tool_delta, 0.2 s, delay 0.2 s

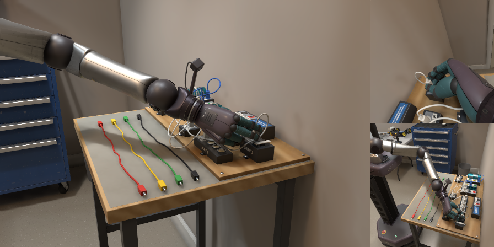R 158 303 773, 83 49 28, 35 -6 -93, 3, tips 19 38 124, 25 57 126, 6 55 125, -10 43 56, -22 42 51. Base. Camera 1190, -1 34 94, 100 2 0

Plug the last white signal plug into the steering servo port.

R494494505501499501497t503542475i493475488m499479487r500500500l500500500 B500500500
